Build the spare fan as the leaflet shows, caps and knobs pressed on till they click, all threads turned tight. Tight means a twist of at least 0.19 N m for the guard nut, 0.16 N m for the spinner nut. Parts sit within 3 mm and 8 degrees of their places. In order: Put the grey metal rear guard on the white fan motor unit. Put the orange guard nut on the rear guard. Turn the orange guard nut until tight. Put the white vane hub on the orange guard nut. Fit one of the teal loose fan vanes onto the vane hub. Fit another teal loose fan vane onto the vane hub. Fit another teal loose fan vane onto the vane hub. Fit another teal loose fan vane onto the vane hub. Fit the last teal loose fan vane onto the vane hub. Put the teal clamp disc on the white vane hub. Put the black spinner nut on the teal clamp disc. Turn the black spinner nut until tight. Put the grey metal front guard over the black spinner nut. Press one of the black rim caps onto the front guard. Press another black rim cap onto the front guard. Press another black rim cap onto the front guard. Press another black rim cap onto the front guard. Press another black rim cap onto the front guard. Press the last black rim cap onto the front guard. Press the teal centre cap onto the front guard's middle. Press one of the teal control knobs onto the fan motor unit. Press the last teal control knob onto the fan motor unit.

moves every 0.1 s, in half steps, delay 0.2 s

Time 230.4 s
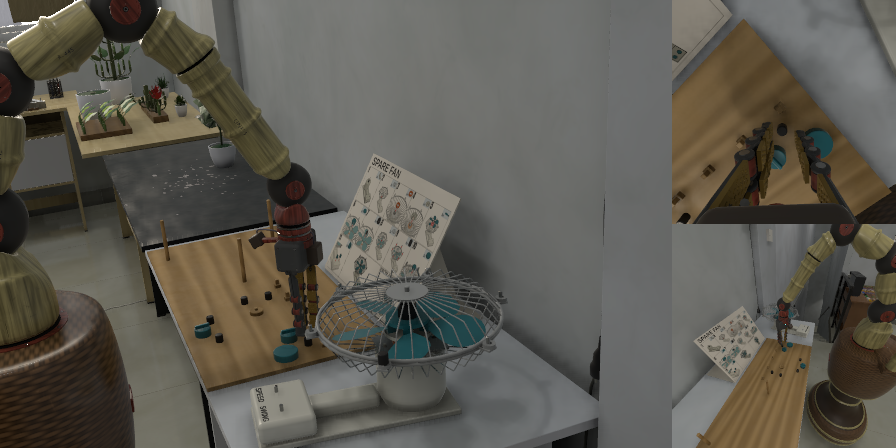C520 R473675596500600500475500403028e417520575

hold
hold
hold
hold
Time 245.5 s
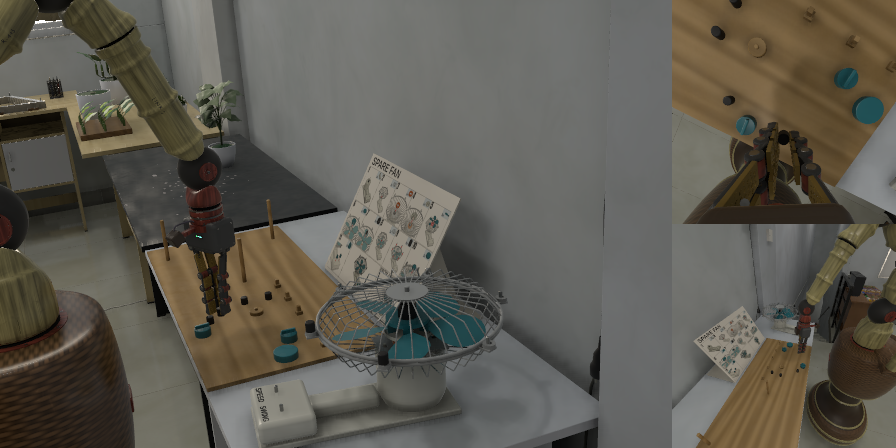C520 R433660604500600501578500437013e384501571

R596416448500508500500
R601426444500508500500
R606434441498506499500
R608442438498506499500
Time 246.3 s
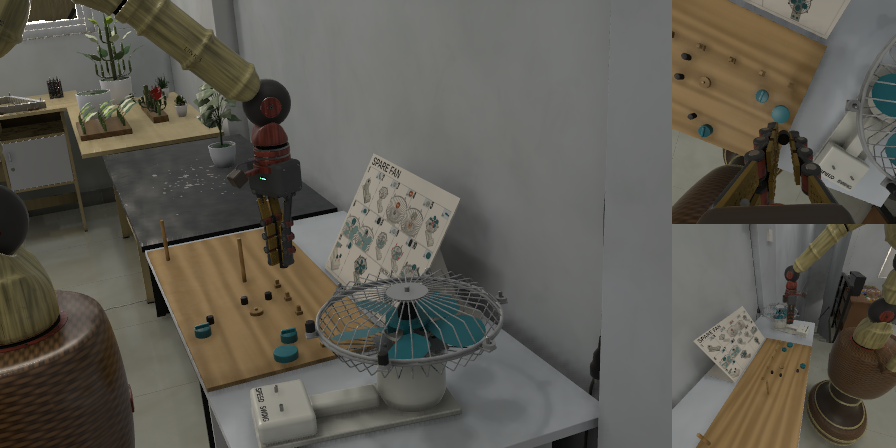C520 R470632584499600501572501431013e390498562

R566508462
R539516475498502499500
R516526490
R505528497
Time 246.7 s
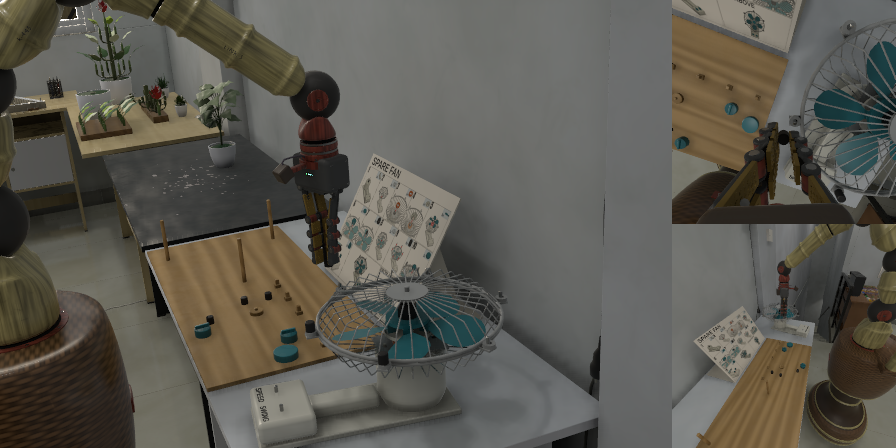C520 R490631573499600501569501428013e404503559

R500522500
hold
hold
hold
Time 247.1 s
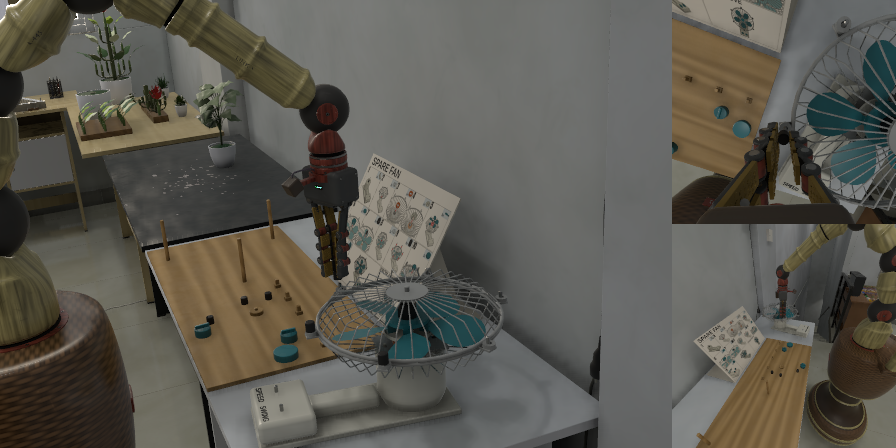C520 R491636573499600500569500427013e407505560

hold
hold
R498496499
hold
hold
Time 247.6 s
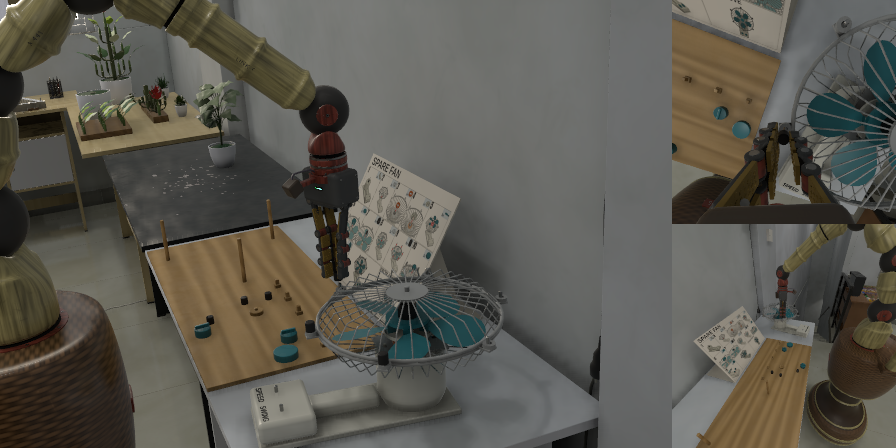C520 R491636573499600500569500427013e407505560

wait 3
R500500500
R504502499
R502506499
R499506498
R498508499501500498500
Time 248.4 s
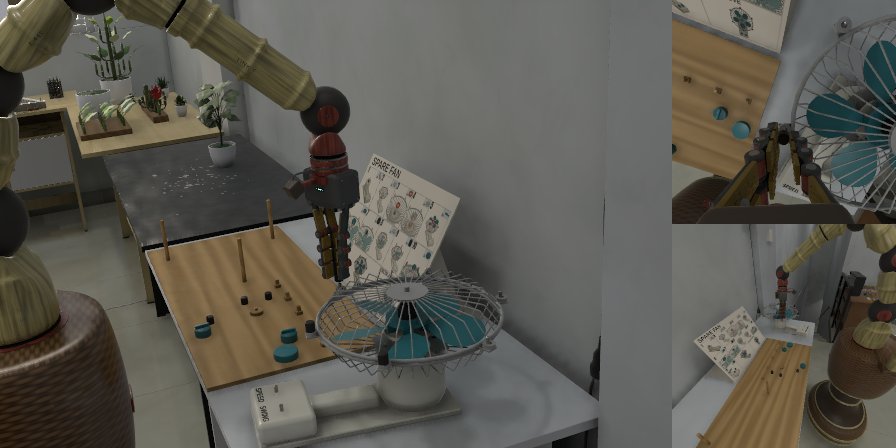C520 R492637573499600500569500427013e408505560

R498506499
R498504499
hold
hold
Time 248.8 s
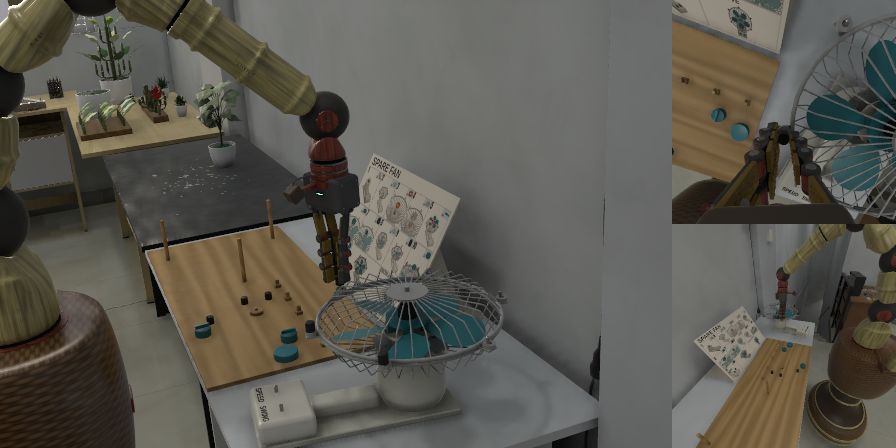C520 R492638572500600500569500427013e408506560

hold
hold
R498502499
R498506499
R498510499
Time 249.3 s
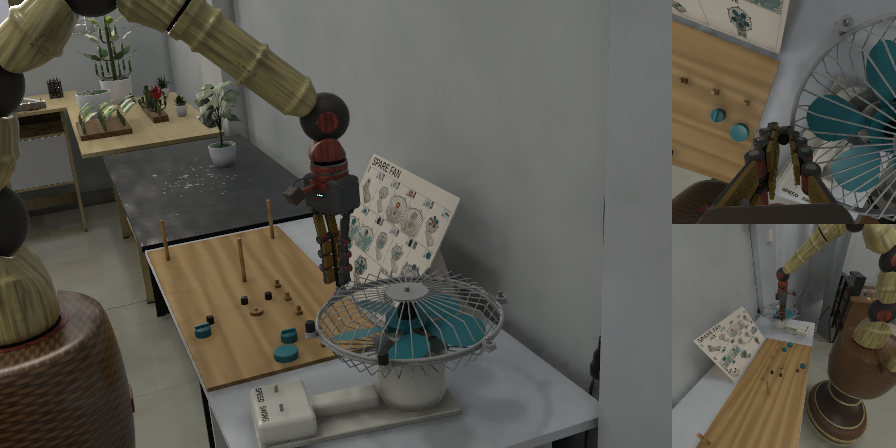C520 R492639572500600500569500427013e408506560

R498510499
R496510499
R495516497
R495520497
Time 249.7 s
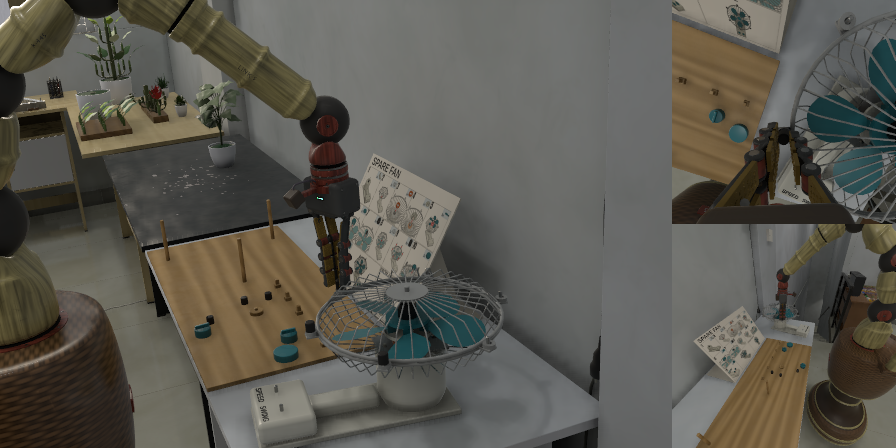C520 R492640572501600501569500427013e409506560

R495524495
R495528495
R493534496
R499498498
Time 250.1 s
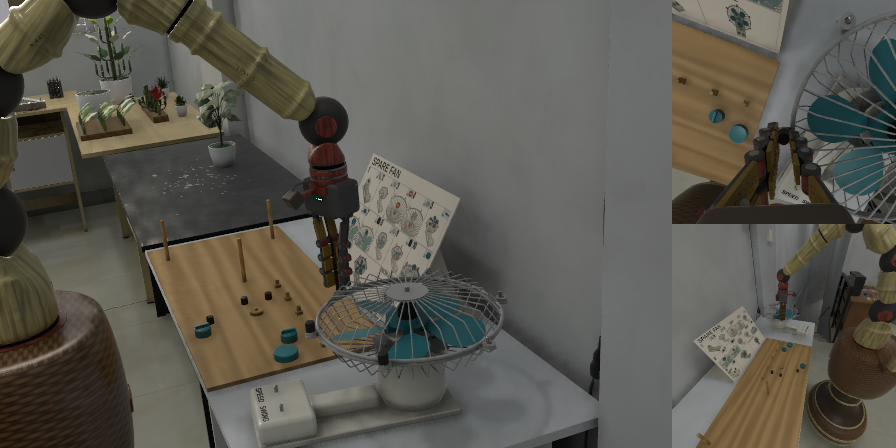C520 R492640572501600501569500427013e409507560

hold
hold
hold
hold
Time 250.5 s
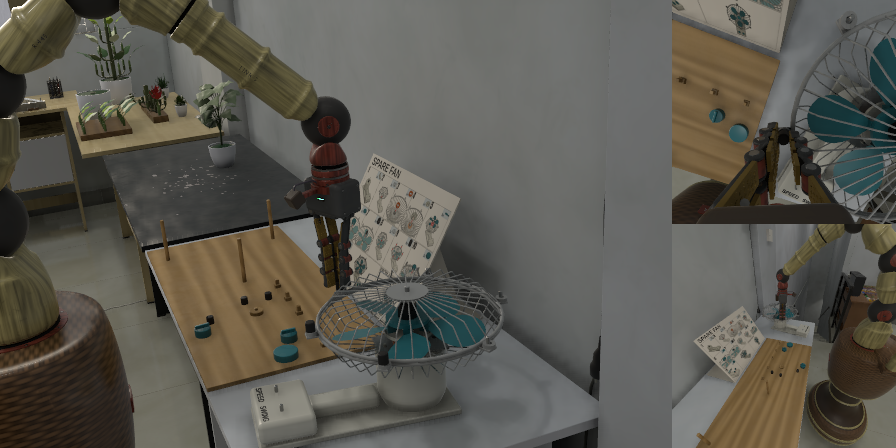C520 R492640572500600500569500427013e409507560

hold
R498496499
R498494499
hold
hold
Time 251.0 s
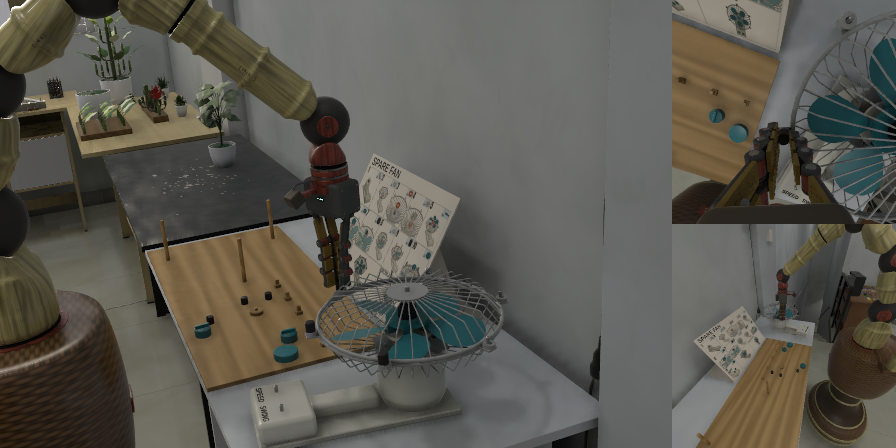C520 R492640572500600500569500427013e409507560

R498494499500502500510
R498494499500502500508
hold
hold
hold
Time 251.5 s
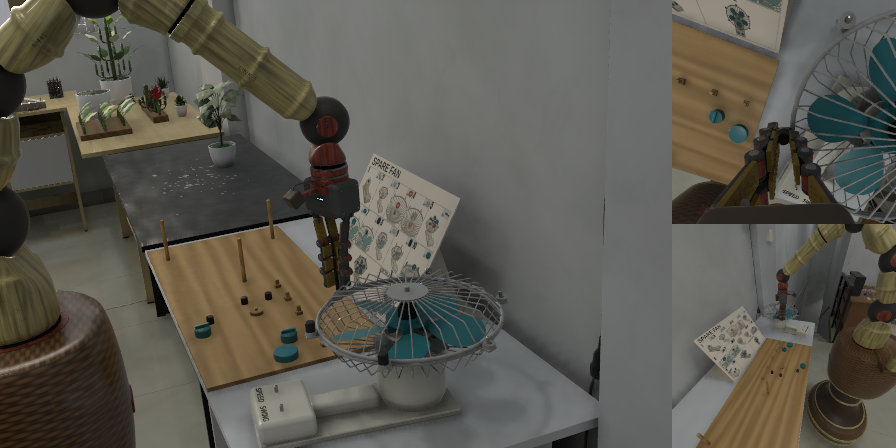C520 R492640572500600500568500427013e409506560

hold
hold
hold
hold
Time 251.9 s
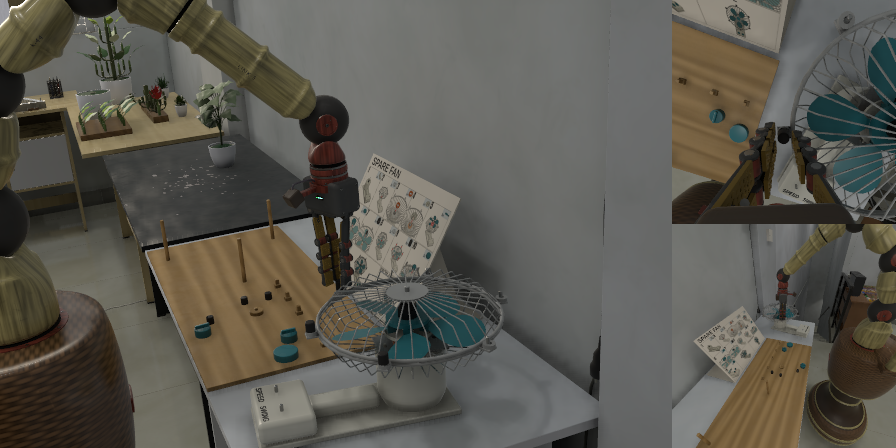C520 R492640572500600500568500427021e409506560

R498480499
R496466501
R493458506500502500500
R488464516500504500500
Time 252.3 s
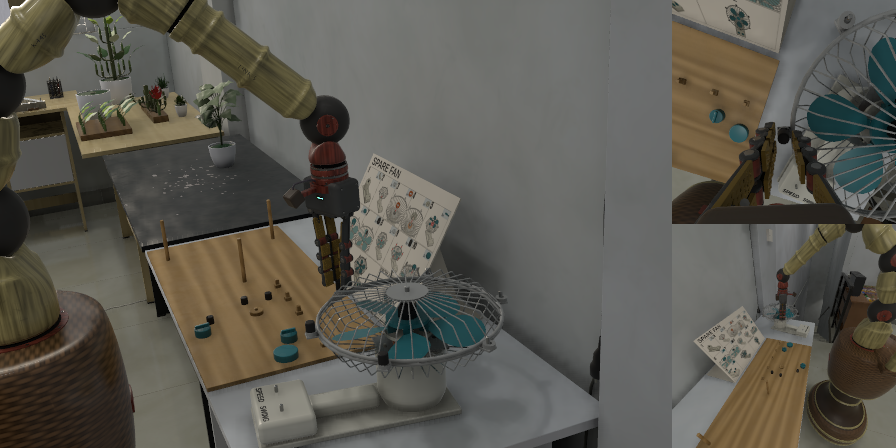C520 R492639572500600500568500427022e408506560

R478468541500508500500
R462474568500512500500
R447482595501514502500
R436492610501516502503
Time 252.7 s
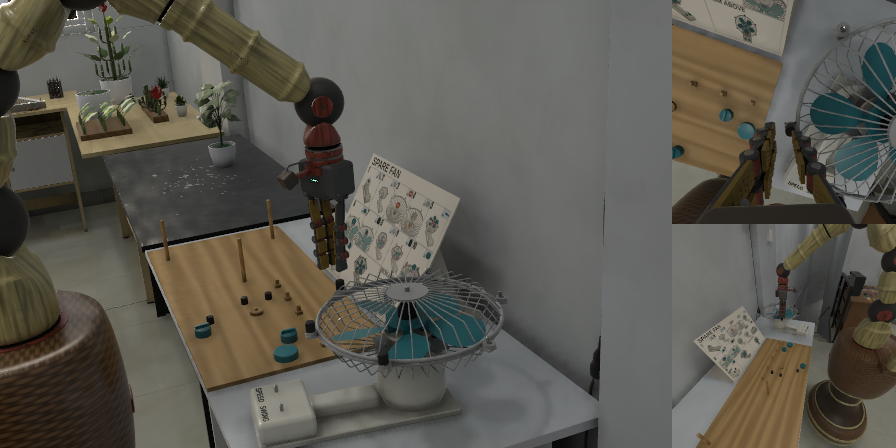C520 R489632578500600500565500424022e402502562

R432506617501518502500
R434514617500520500504
R436522616502520499500
R435528614502518501500
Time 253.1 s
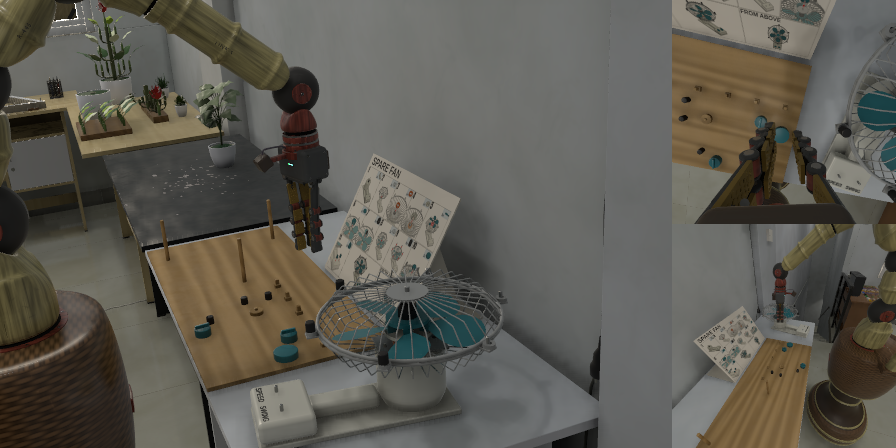C520 R477631600500600499555499417024e396501570

R435536613502518501500
R436544610502518501500
R440552607502518501500
R443558604502518501503
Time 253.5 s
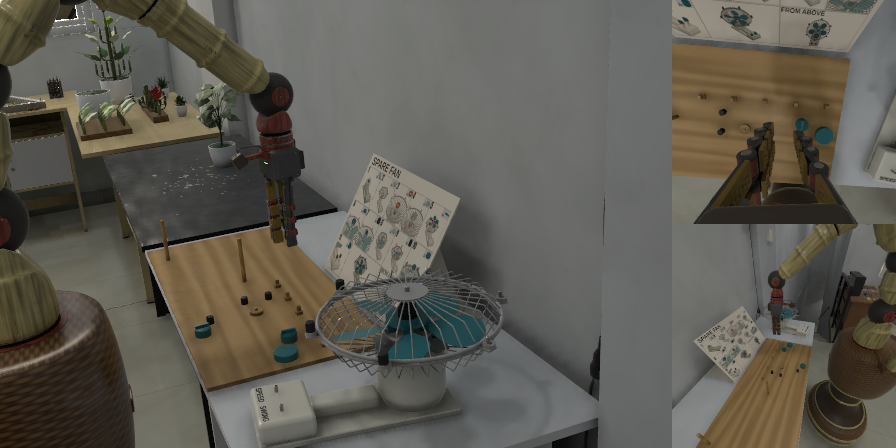C520 R464638624500600499544499410026e394503581

R445572595502520501500
R450580586502518501500
R463580564502516501500
R476572542504512499500
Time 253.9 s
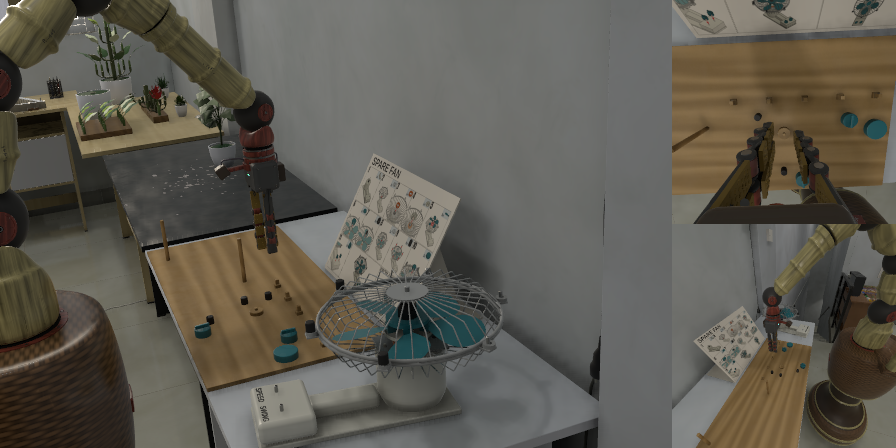C520 R452651645500600499532499405028e396511594

R489556520504508499500
R494540508504506499500
R499536502502504499500
R498536501
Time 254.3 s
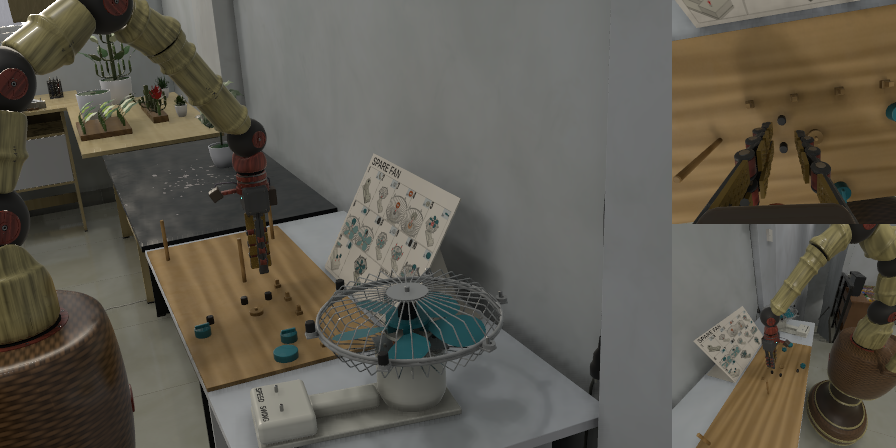C520 R448664653500600499525499403029e399517601

R499526498500502500500
R499508498
hold
hold
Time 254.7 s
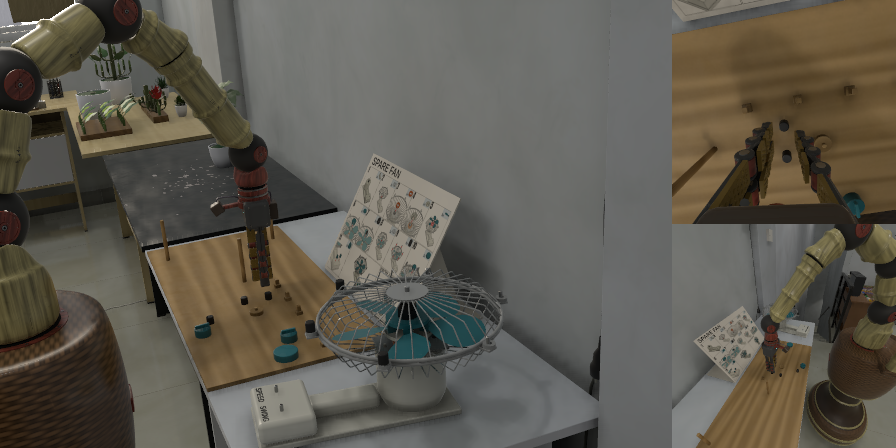C520 R448671654500600499522499403028e401521604

hold
R503512497
R507528496
R505538495
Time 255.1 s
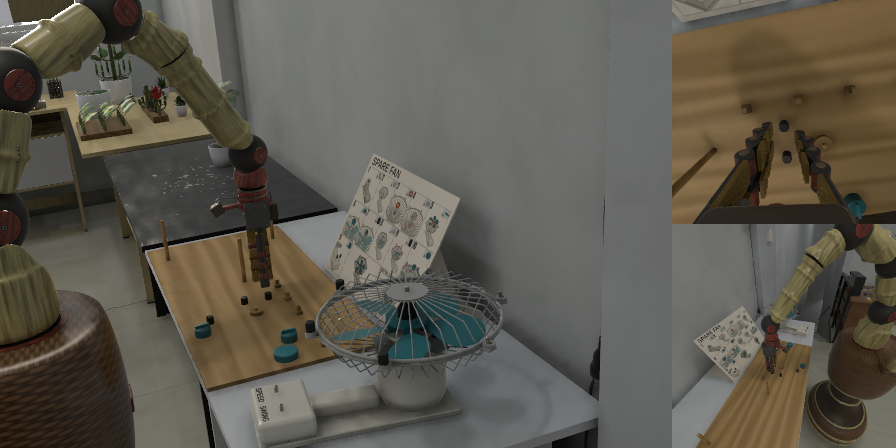C520 R448671653500600500522500403029e402521604

R503534497
R501518498502500499500
hold
R499496498
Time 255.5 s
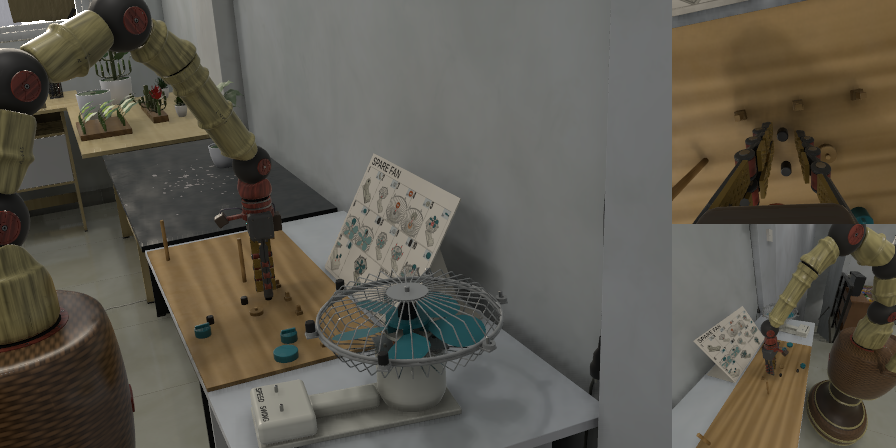C520 R449679653500600499523499403028e405526607

R498496499500500500472
R498498499
hold
hold
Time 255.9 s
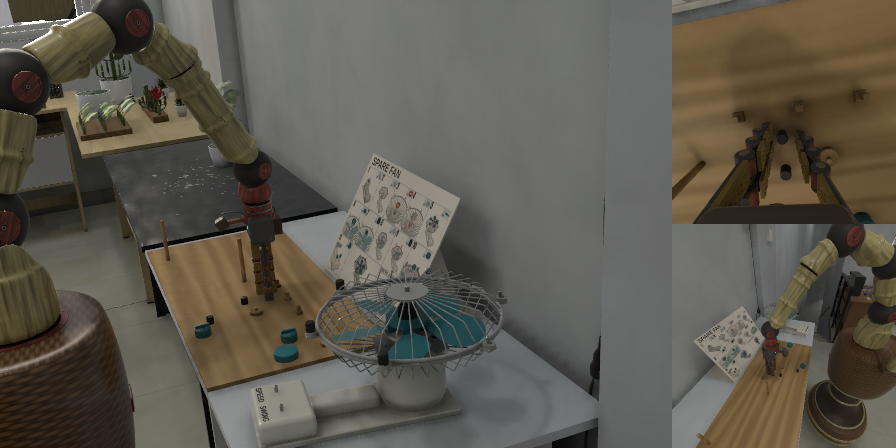C520 R449679653500600500522500403029e405526607

hold
hold
R499496498
hold
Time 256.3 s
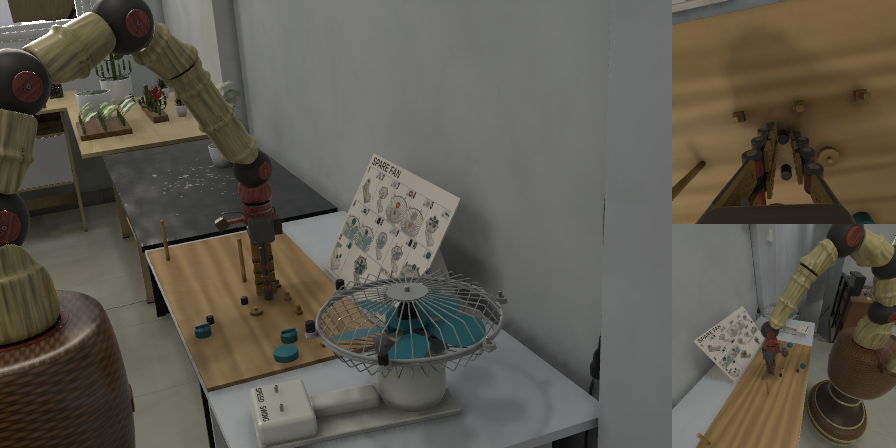C520 R449679653500600500522500403015e405526607

hold
hold
hold
hold
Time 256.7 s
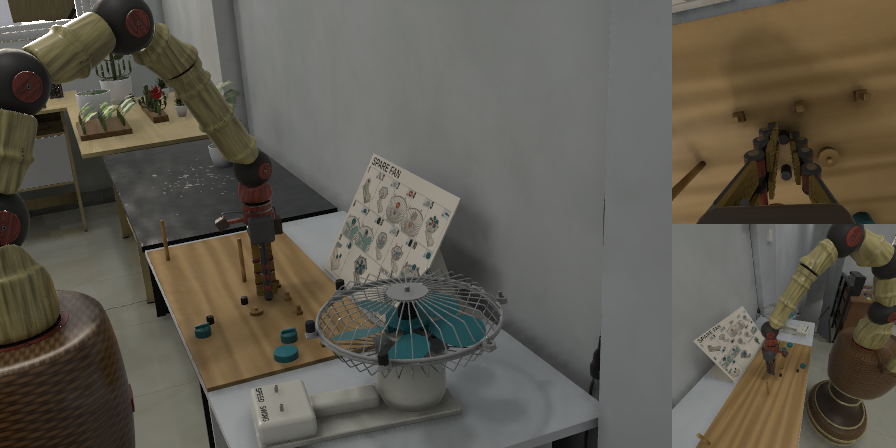C520 R449679653500600500522500403014e405526607

R499476498
R499458496500502500500
R501448496
R504454493500504500500
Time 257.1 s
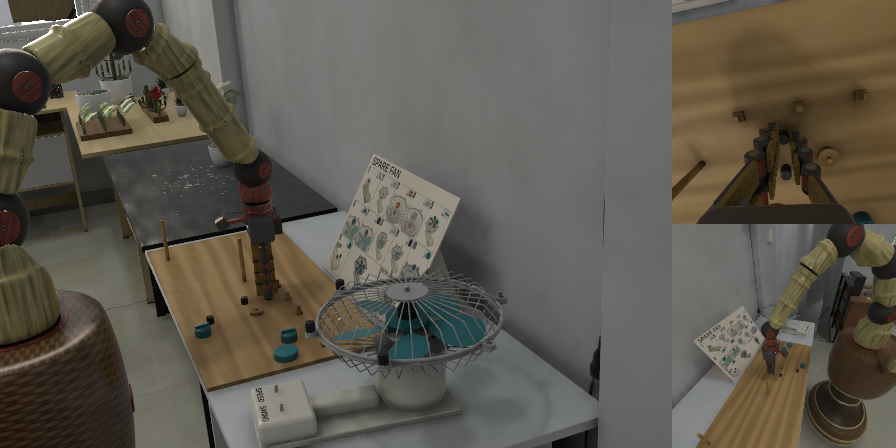C520 R449678653500600500522500403013e404525606

R513442488500506500500
R521428478500510500500
R540408463500512500500
R558400445500514500500
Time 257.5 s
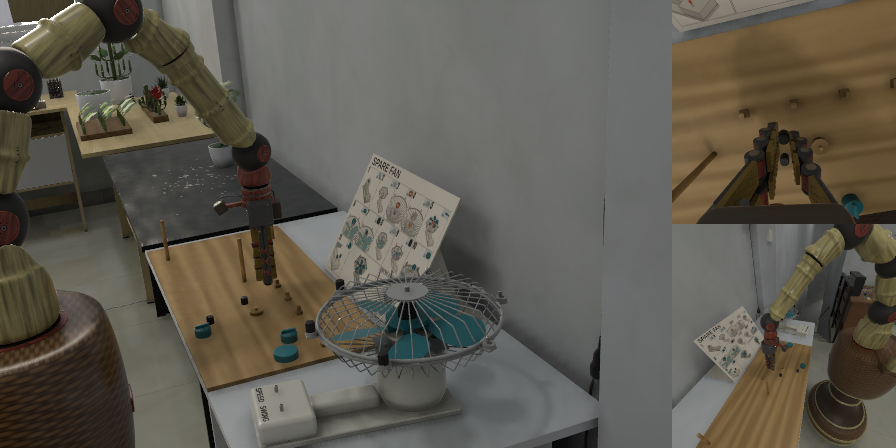C520 R451666652500600500519500402013e401517600

R575402432500516500500
R585412424498516501500
R592424420498516501500
R596432417498516501500
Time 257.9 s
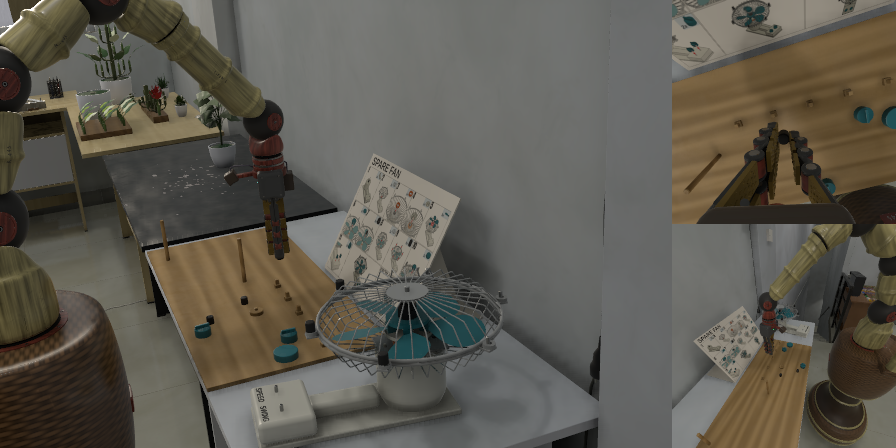C520 R463648640500600501509501400013e401509588

R597442412498516501500
R601446411499516498500
R602454409499516498500
R603458406498516499500
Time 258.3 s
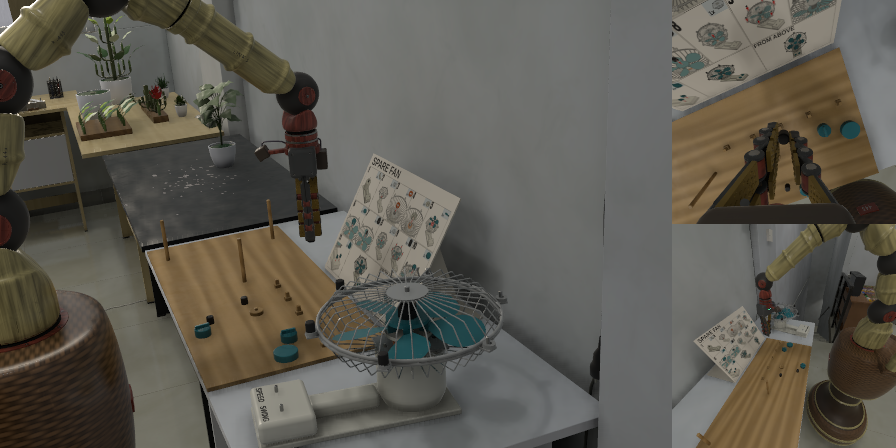C520 R483635624499600501497500400013e406508580

R603466406498516499500
R605472406499516498500
R605482404499516498500
R605490406499516498500
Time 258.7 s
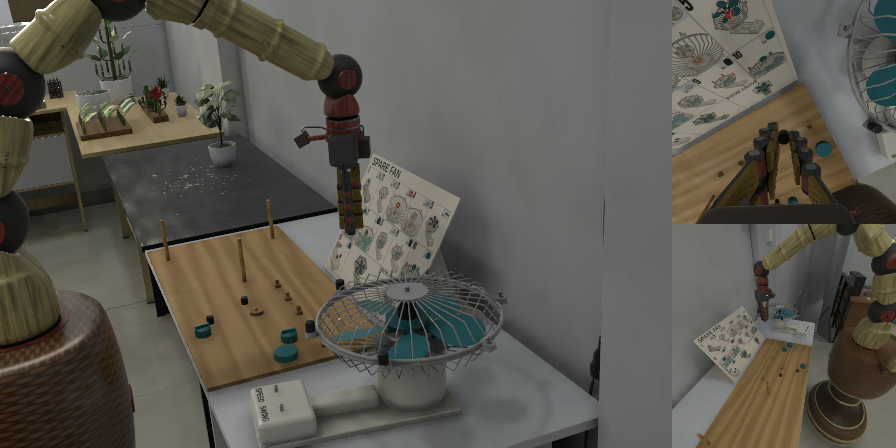C520 R501628608499600500487500401013e414510574

R597506414499514498500
R584516426499514498500
R556524448498510499500
R530526471498506499500
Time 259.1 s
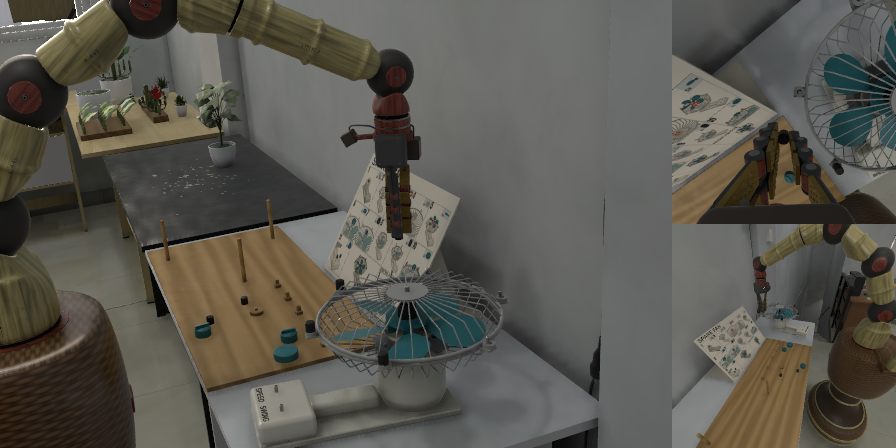C520 R525627587499600501475501403013e430520566

R510532489
R501534498499502498500
R500522500
R498508501
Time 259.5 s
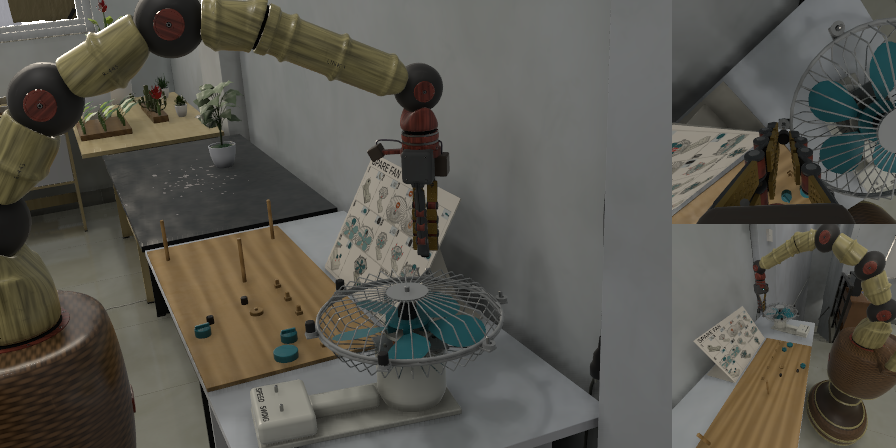C520 R531633581499600500471500404013e434525565

hold
hold
hold
hold
